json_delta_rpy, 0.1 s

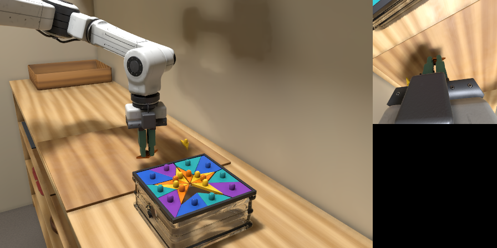R 736 -66 69, 0 0 -100, -97 26 0, 11. Base. Camera 422 -757 440, 49 79 -37, 85 -52 2

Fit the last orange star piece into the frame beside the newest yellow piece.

{"arm": {"position": {"x": -1.1, "y": -16.2, "z": 18.7}, "rotation": {"roll": -0.1, "pitch": -0.1, "yaw": -4.7}, "grip": 0.01}}
